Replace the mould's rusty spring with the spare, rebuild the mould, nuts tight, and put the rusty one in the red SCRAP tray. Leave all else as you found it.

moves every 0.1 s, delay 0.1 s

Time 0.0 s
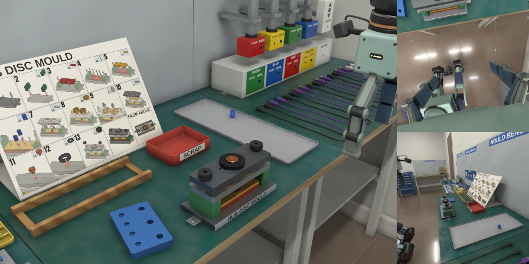C528 R572580401500600500563499577138e587485318

hold
B501499500
B504495500
B508490500
B512485500
B515480500
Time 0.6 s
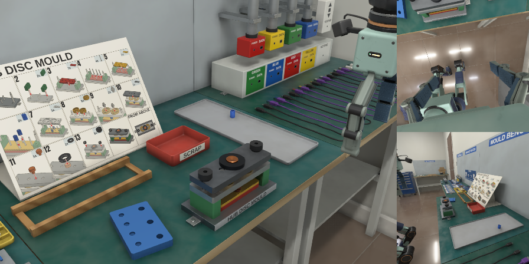C528 R572580405500600501563499577138e587485323

B519475500
B522472500
B524469500
B525467500
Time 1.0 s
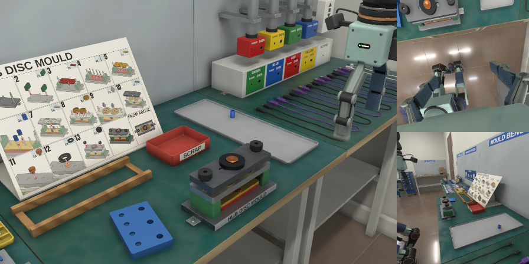C528 R572580419500600500563499577138e587485338

B527465499
B528464499
B529463500
B529463500
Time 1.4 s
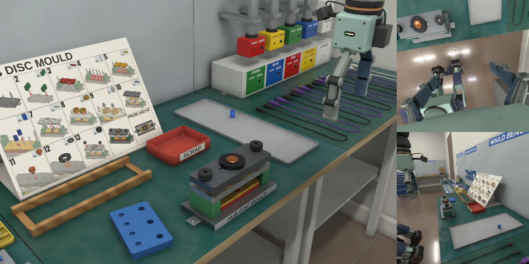C528 R573580438500600500564499577138e587485358

B528464500
B526465500
B524468500
B522471500
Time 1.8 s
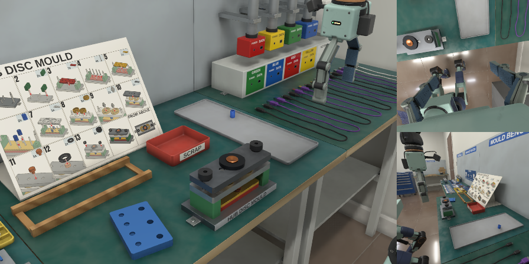C528 R574580458500600500564499577138e588485377

B520475500
B517478500
B514482500
B510487500
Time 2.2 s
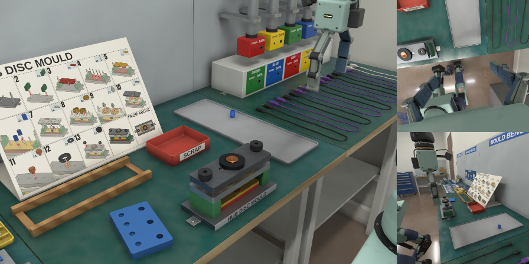C528 R574580471500600500564499577138e588485389

B506493500
hold
hold
R500500499500501500460
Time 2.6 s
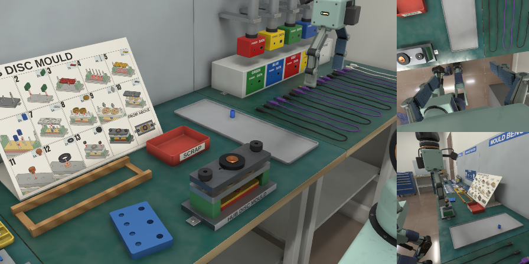C528 R574580475500600500564500577138e588485392

R497501498500507500460
R493503496500515500460
R486505492500528500460
R480507489500540500460
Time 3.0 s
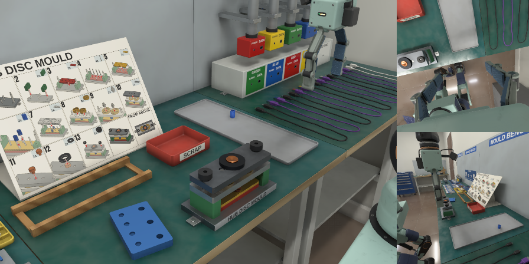C528 R572581473501600500576499565107e588485391

R476509486500548500460
R474510485500553500460
R473511484500555500472
R473510484500556501500
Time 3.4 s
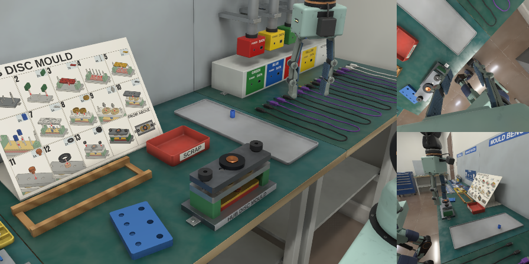C528 R563584468501600500600499508056e588485389

R473510484500557501500
R474510485500555500500
R474511485499555500500
R473511485500556501500
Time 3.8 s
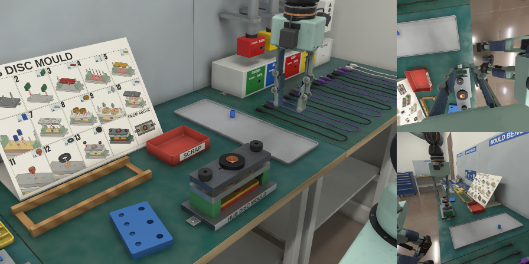C528 R551589461501600500573500432042e587485389

R474511484500556501500
R475511484500554500500
R478510487500546500500
R482508490500538500500
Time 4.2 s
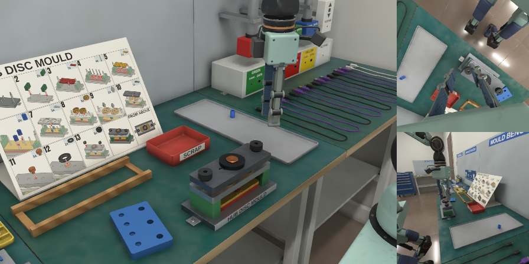C528 R540593455501600500500500400042e584485390

R487507493500524501500
R491506495500511501500
R495506497
R498505499500501500500
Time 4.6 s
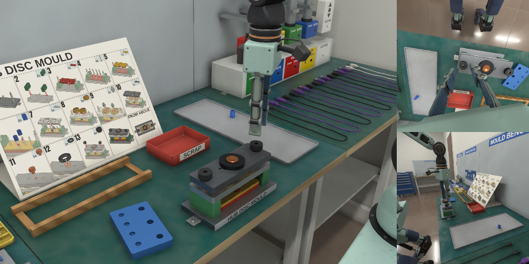C528 R533597451500600500462500407042e582485392

R500504500
hold
R500501500
R500500500
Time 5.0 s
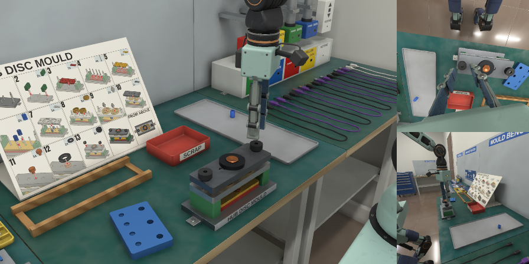C528 R533599451500600500462500408042e582485392

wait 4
R500500501
hold
hold
hold
R500506500
R501512500
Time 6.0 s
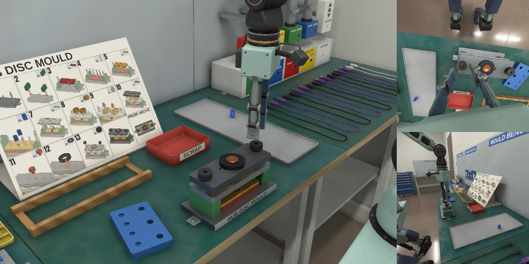C528 R533599451500600500462500408042e581485393

R501516501
R501518501
R501515500
R501510500500500500476
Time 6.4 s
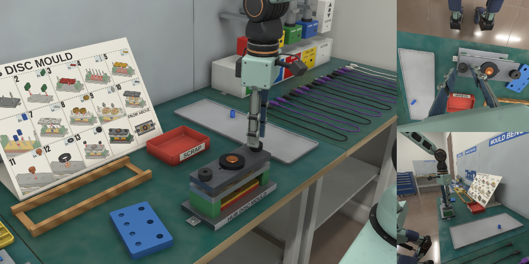C528 R533605451500600500462500408042e579486395

hold
hold
hold
R500500501
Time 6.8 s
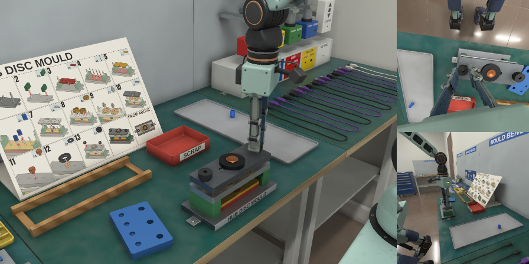C528 R534608451500600500462500408027e578486396

hold
R500500501500496500500
R500500501500475501500
R500500501500453501500
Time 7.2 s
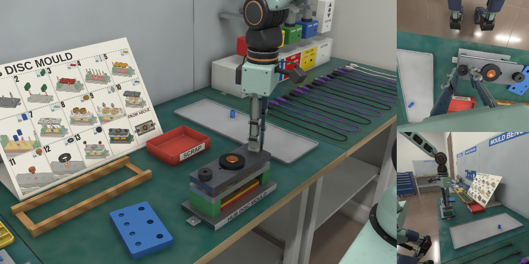C528 R534608451500600500467500405027e578486396

R500500501500442501500
R500500501500440501500
R500500501500440501500
R500500501500440501500
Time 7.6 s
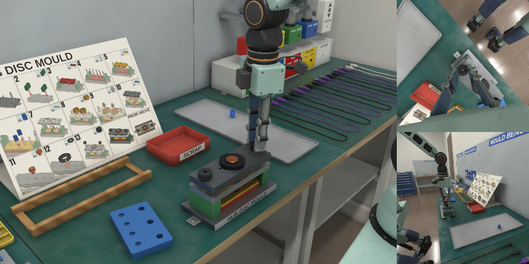C528 R534608451500600500539500408027e579486397

R500500501500440501500
R500500501500440501500
R500500501500440501500
R500500501500440501500
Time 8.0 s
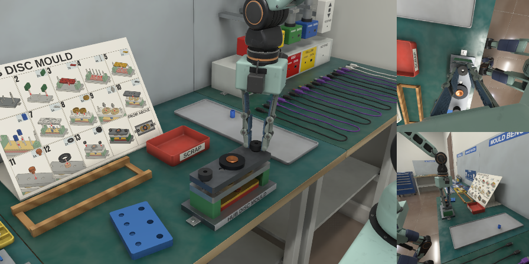C528 R533608451500600500599499483027e579486397

R500500501500440501500
R500500501500441501500
R500500501500441501500
R500500501500440501500
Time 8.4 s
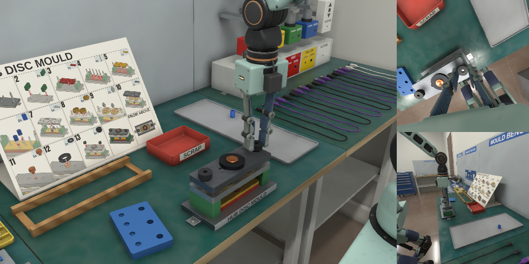C528 R533608451501600500575499566027e580486397

R500500501500441501500
R500500501499441501500
R500500501499440501500
R500500501500441501500
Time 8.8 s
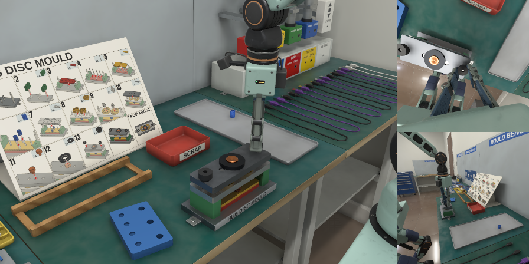C528 R533607451501600500507500600027e580486398

R500500501500441501500
R500500501500441500500
R500500501500440500500
R500500501500441501500
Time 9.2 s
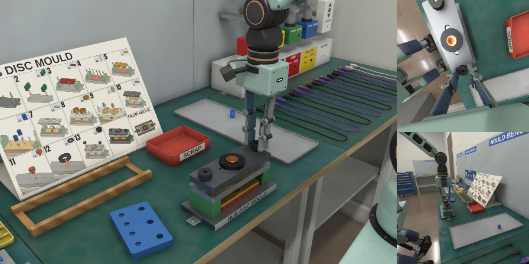C528 R533607451500600500420500559027e581486398

R500500501500441501500
R500500501500443501500
R500500501500458501500
R500500501500474501510e504500502
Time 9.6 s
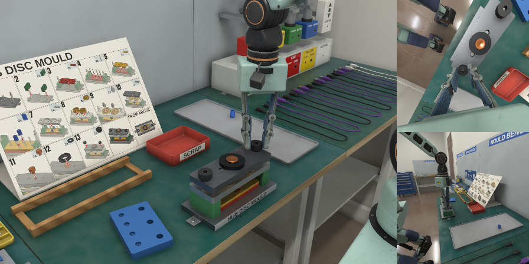C528 R534607451500600500401500488027e581486399

R500500501500488501508
hold
hold
R500500500500500500500
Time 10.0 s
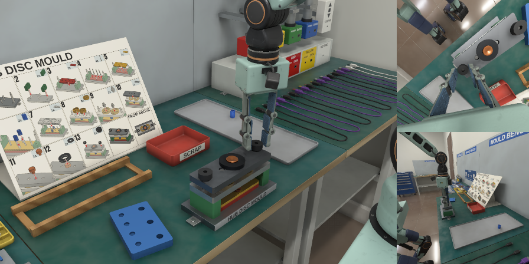C528 R534607452500600500407500464035e582486399

hold
hold
R500500499500525500500
R500500499500550500500
R500500500500558500500
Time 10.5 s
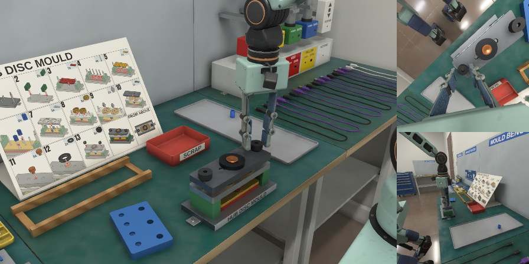C528 R534607452500600500401500489035e582486399

R500500500500559499500
R500500500499560499500
R500500500500559500500
R500500500500559500500
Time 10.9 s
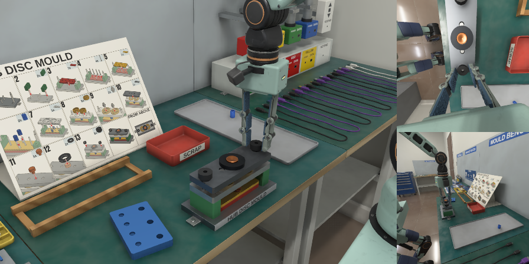C528 R534607451500600500421500562035e581486399

R500500500500560500500
R500500500500560500500
R500500500500560500500
R500500500499559499500
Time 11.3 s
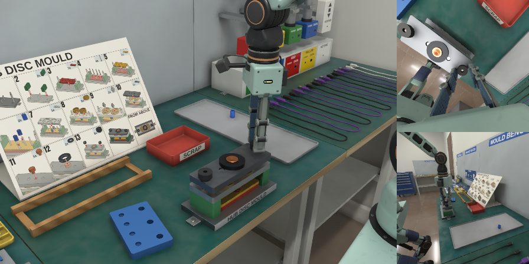C528 R534607452500600500499500600035e581486398

R500500500499560499500
R500500500500559500500
R500500500501560500500
R500500500500560500500
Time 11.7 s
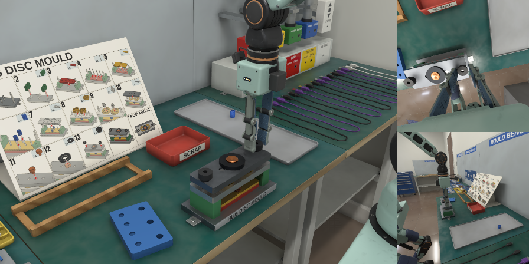C528 R534607451500600500584500554035e580486397

R500500500500559500500
R500500500500559500500
R500500499500559500500
R500500500499560500500
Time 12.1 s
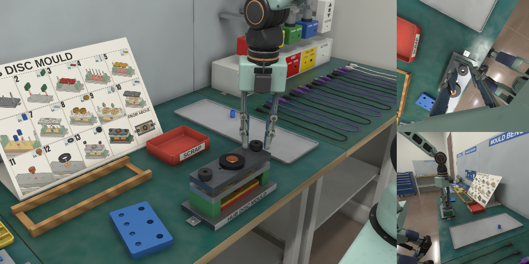C528 R534607451500600500595500469035e579486396

R500500500499560500500
R500500500500560499500
R500500500500560499500
R500500500500560500500
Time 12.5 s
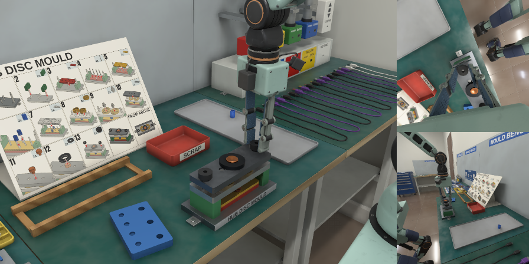C528 R534607451500600500546500411035e579486396

R500500500500557500500
R500500500500546500500
R500500500500532500483
R500500500500516500500
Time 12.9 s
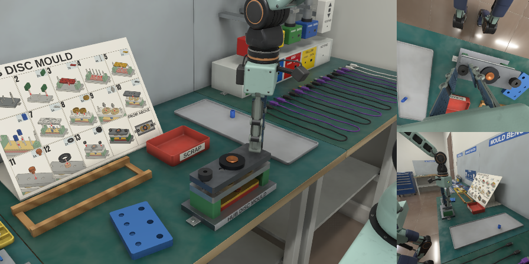C528 R534607451500600500467500406035e578486396

hold
hold
hold
hold
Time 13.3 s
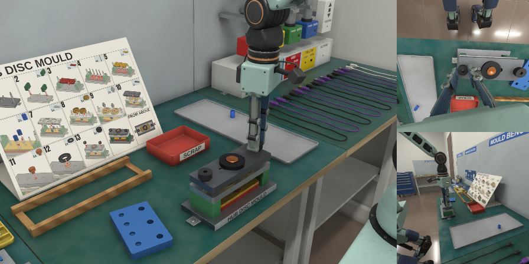C528 R534607451500600500454500411027e578486396

hold
hold
R500500500500476500500
R500500500500451500500
R500500500500441500500
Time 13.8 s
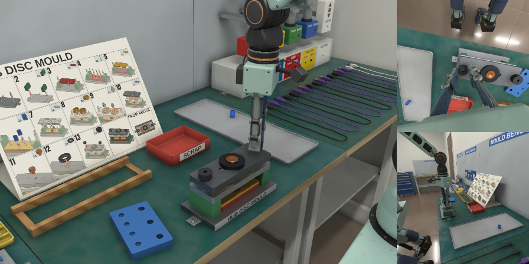C528 R534607451500600500477500403027e578486396

R500500500501440500500
R500500500501441501500
R500500500500440501500
R500500500500441501500
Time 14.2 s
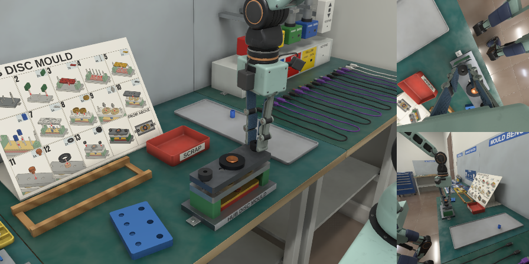C528 R533607451500600500570500428027e578486396

R500500500500440501500
R500500500500440501500e505500503
R500500500500441501500
R500500500500441501500
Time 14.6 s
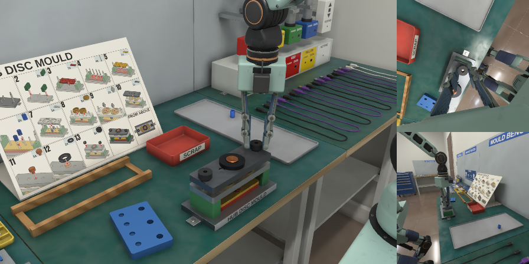C528 R533607451501600500600499509027e580486397

R500500500500440501500
R500500500500440501500
R500500500499440501500
R500500500499440501500
